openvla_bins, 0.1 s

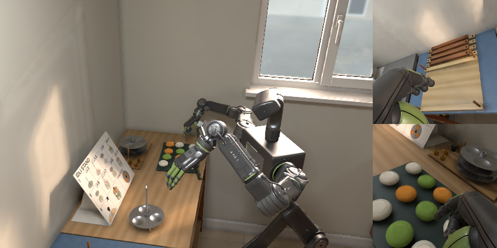R 35 83 2282, 12 99 6, -94 13 -31, 45, tips 15 6 124, 15 88 125, 6 44 74, -10 40 66, -21 39 60. L -7 201 1312, -3 89 45, 94 -12 30, 96, tips 15 12 123, 21 -106 124, 4 -106 125, -13 -107 122, -28 -104 102. Base. Camera 1194, 3 -89 -45

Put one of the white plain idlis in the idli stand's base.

130 135 132 128 128 128 120 128 128 128 128 128 128 128 128 128 128 128 128 128 128 128 128 128 128 128 128 128 255 128 128 128 128 128 128 128 128 128 128 128 128 128 128 128 128 128 128
